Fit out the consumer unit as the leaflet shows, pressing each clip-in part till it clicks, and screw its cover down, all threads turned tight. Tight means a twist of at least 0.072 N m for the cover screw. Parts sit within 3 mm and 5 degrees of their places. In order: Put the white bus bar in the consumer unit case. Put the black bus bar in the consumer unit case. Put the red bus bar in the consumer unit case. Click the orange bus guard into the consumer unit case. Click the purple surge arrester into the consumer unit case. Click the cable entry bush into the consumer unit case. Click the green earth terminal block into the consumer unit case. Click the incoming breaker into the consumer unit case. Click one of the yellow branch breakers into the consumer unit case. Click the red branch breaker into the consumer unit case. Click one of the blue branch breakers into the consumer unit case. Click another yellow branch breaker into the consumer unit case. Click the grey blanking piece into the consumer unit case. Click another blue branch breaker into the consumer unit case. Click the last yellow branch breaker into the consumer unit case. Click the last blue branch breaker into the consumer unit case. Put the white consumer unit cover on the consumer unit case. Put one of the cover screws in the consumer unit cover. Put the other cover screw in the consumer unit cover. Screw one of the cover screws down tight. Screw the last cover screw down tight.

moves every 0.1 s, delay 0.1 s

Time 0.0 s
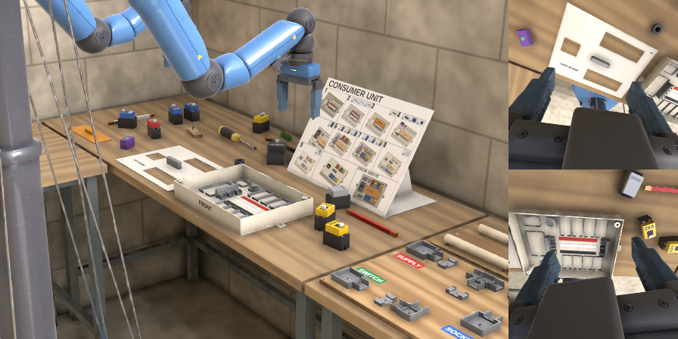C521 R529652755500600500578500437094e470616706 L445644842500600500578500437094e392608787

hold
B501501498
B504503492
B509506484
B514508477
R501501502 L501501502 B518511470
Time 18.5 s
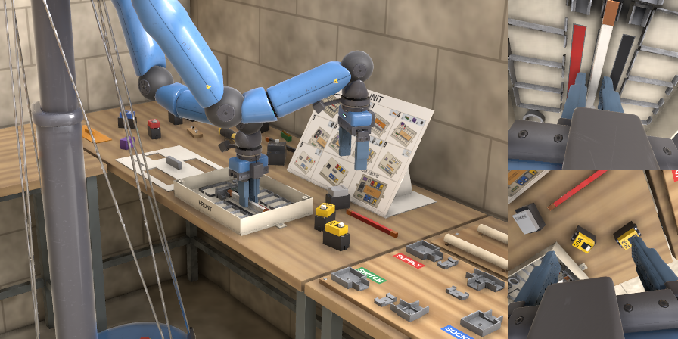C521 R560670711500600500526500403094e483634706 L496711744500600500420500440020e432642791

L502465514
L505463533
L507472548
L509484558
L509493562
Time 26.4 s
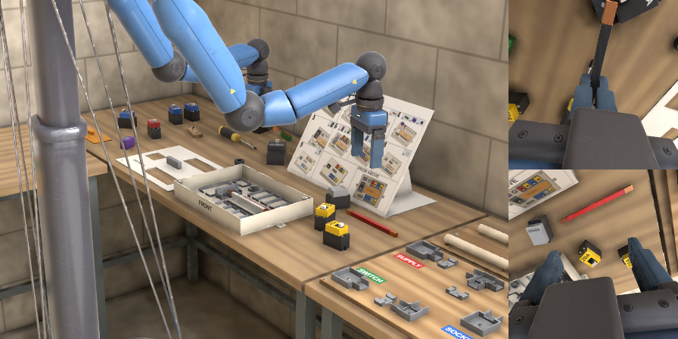C521 R569674719500600500528500404071e494634698 L501693855500600500432500427009e436637805

R499530509500537500462 L493504436500503500500
R499532510500540499500 L493504435499503500500
R499533510500542499500 L493504435499503500500
R499533510500542500500 L494504435499503500500
R500532509501541500500 L494504435499503500500
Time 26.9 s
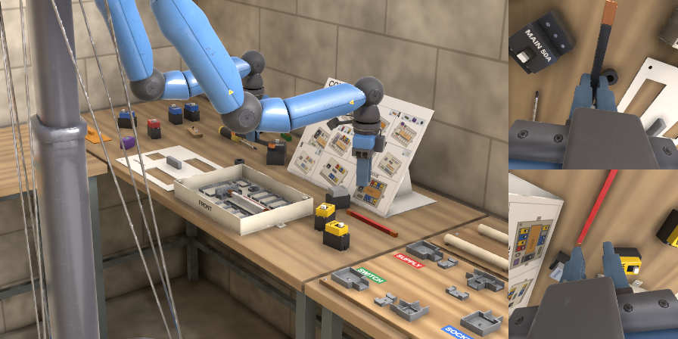C521 R569692724499600499455499411026e493635699 L498695819500600501428501431009e422644788

R500531507501537499500 L494504435500503500500
R499526504500525499500 L494504435500503500500
R499519502500512499500 L494504434499503500500
R500510501500504500500 L494504435499503500500
R500503500 L493504435499503501500
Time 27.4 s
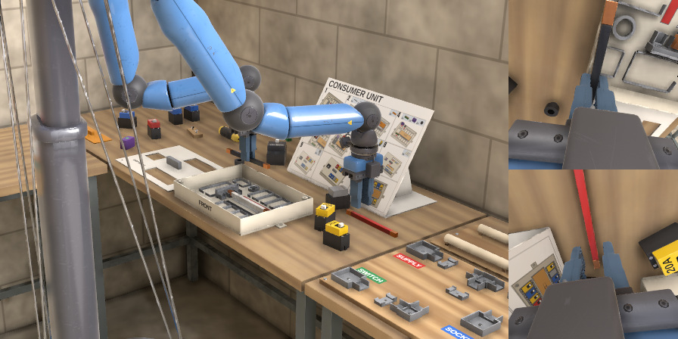C521 R568706727500600500419500442026e494634700 L495697783500600501424501435009e414645781

L494504435499503500500
L495504435499503500500
L495505438499503500500
L495506445499502500500
L497510463499502500500
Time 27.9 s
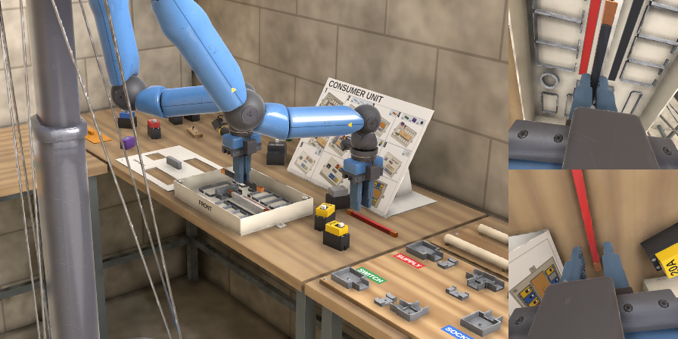C521 R568706727500600500419500442026e494634700 L491700748500600501420500440009e417645776

L499514481
L500510493
hold
hold
L500499499
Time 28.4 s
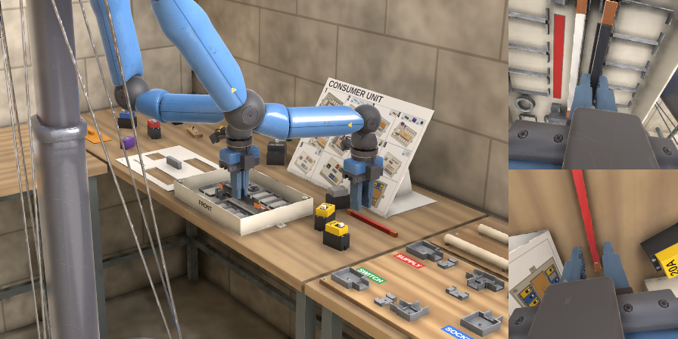C521 R568706727500600500419500442026e494634700 L491705741500600500420500441009e418644775

hold
hold
hold
R500499499 L500499499
hold
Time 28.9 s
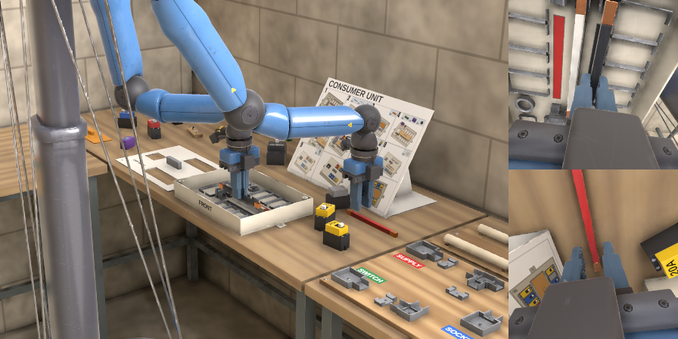C521 R569706726500600500419500442026e494634700 L491704740500600500420500441009e419644775

hold
hold
L501504501
L501509501
L500509500
L500507500
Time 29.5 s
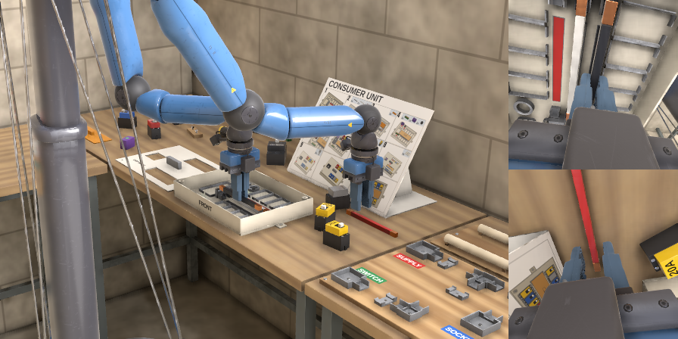C521 R569706726500600500419500442026e494634700 L491707740500600500420500441009e419644774

L500506500
L500505500
L500504500
L500504500
L500504500
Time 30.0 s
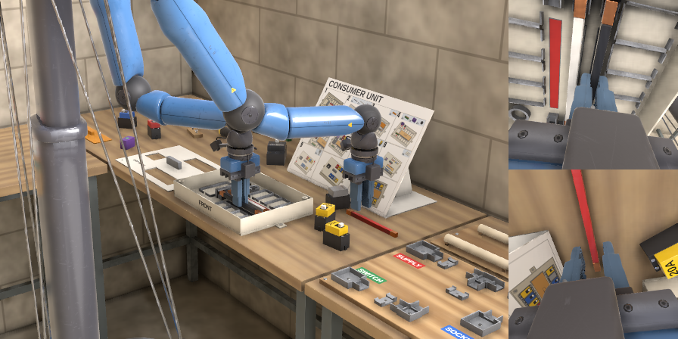C521 R569706726500600500419500442026e494634700 L491710740500600500420500441009e419644774

L499503500
hold
hold
L499503501500500500511
hold
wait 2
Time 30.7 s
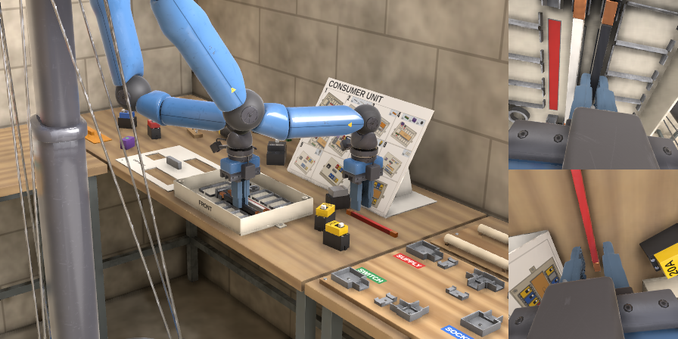C521 R568706726500600500419500442026e494634700 L491711740500600500420500441009e419644774

hold
hold
R502502497 L499493500
R506507492 L499480501
R509511489 L494470512500496500500
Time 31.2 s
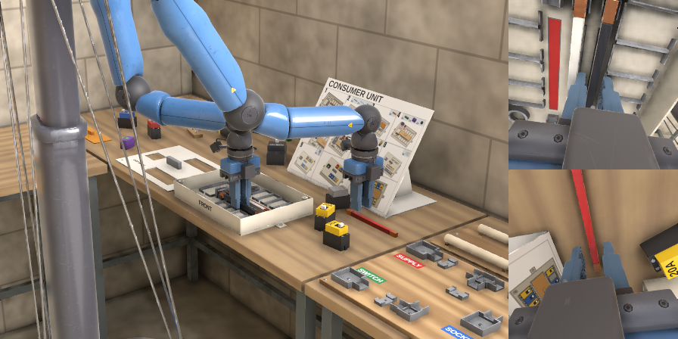C521 R569707725500600500419500441026e496633700 L491709740500600500420500441020e419644775

R510513487 L486469532500488500500
R509513487 L479477548500481500500
R508510490500501499500 L474489556500475501500
R505506494 L473497559500472501500
R502502497 L473499559501472500500
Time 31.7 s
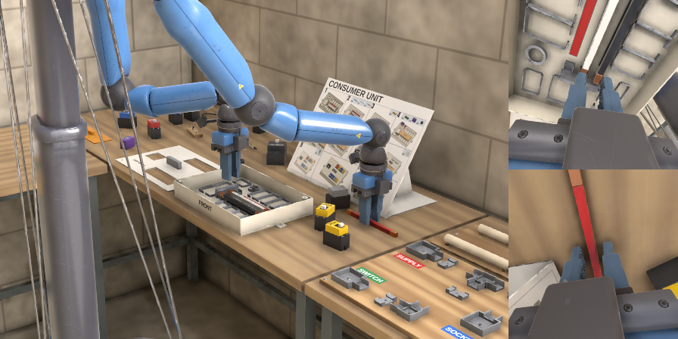C521 R574714719500600500418500442026e501630699 L481697762500600499442499418020e402646782

L473500559501472500500
L473501559501472500500
L473500559501471501500
L473500559501471501500
L472501559501472500500
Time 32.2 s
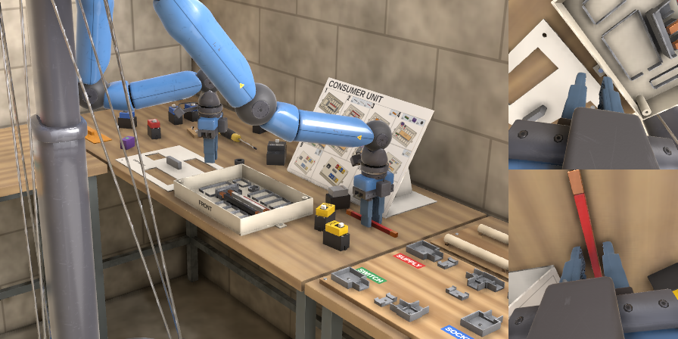C521 R575714719500600500418500442026e501630699 L467697795500600499493499400020e388645778

L472501559501472500500
L472500559501471501500
L472500559501472501500
L468500557501472501500
L463500554501472501500
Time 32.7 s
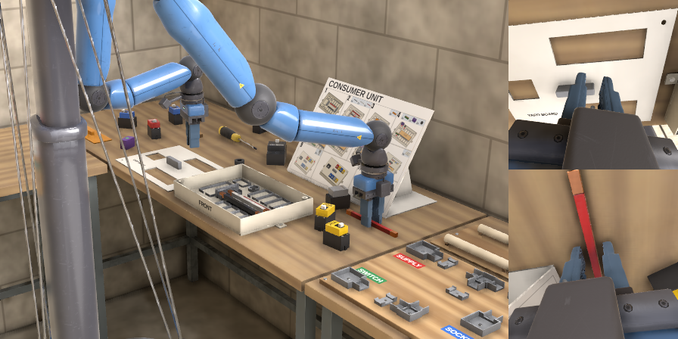C521 R575714719500600500418500442026e501630699 L451697827500600499544499410020e395645772

L458500550501471500500
L454500545501471501500
L450500542501472501500
L448500540501472501500
L447500539501471501500
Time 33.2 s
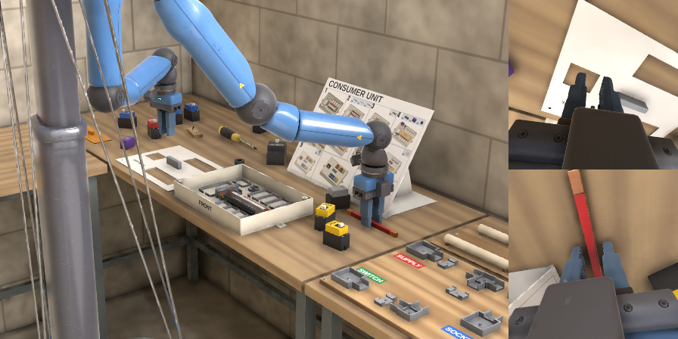C521 R575714719500600500418500442026e501630699 L426697852501600499584499446020e403646777

L447500539500471501500
L447500539500472501500
L446500538500472501500
L446500538501471501500
L447500538501471501500
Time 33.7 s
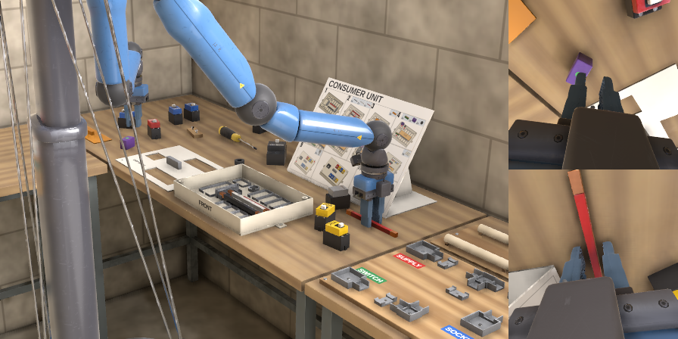C521 R575714719500600500418500442026e501630699 L397697873501600499600499497020e402645796

L447500538500472501500
L446500539500472501500
L448502538500472500500
L449506537501473500500
L460512528501480501500
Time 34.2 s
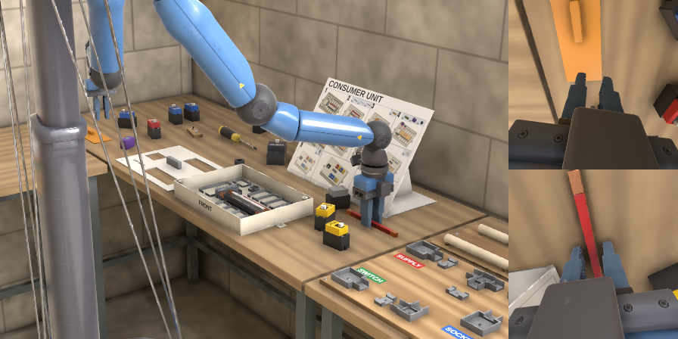C521 R575714719500600500418500442026e501630699 L369698894501600499587500549020e391636820

L478518515500490501500
L492516505
L498508501
hold
R500500500
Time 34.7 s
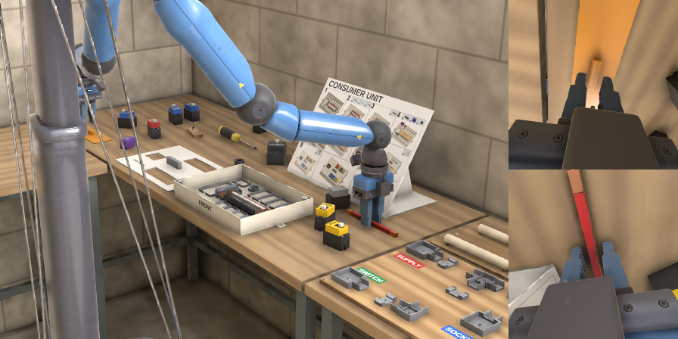C521 R575714719500600500418500442026e501630699 L360705900500600499580500560020e387633826

hold
hold
hold
L500500501
hold
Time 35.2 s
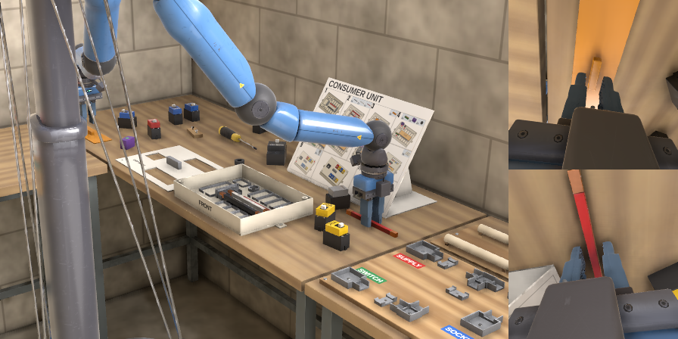C521 R574714719500600500418500442026e501630699 L360705900500600500580500560020e387633826

hold
hold
R500500500500500500474
hold
hold
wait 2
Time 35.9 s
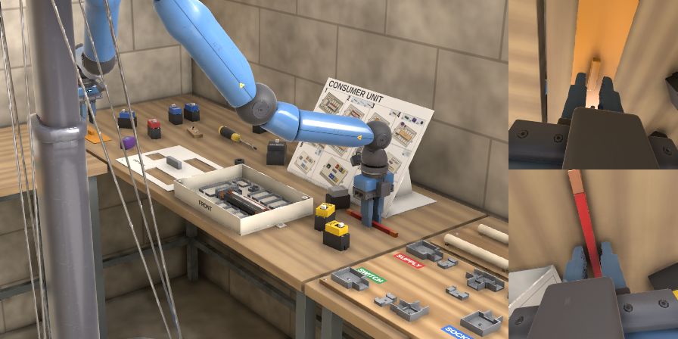C521 R575714719500600500418500442010e501630699 L360705900500600500580500560020e387633826

hold
R500499500
R500498500
R500491500
R499480500
R495468502
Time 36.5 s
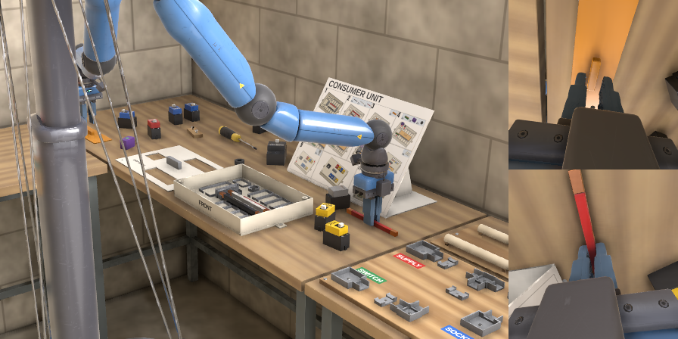C521 R575711719500600500418500442009e500631698 L360705900500600500580500560020e387633826

R486458506
R472460511 L499500500
R457473517
R448486521500499501500
R445494522
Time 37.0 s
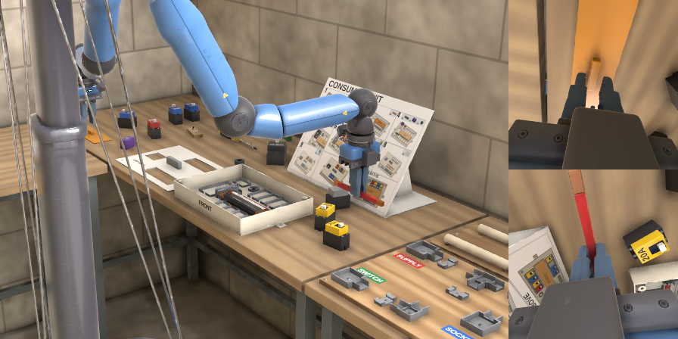C521 R560693725501600500419501442009e482640697 L360705900500600500580500560020e387633826

R444498523
R444500523
R445501522
R444501522500499500500
R444502523
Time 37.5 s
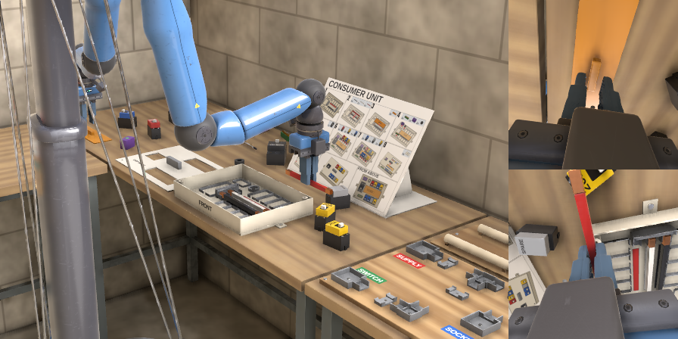C521 R529692737501600500419500441009e461645692 L360705900500600500580500560020e387633826

R445505523
R451511520501500501500
R461518516
R474523511
R488523505
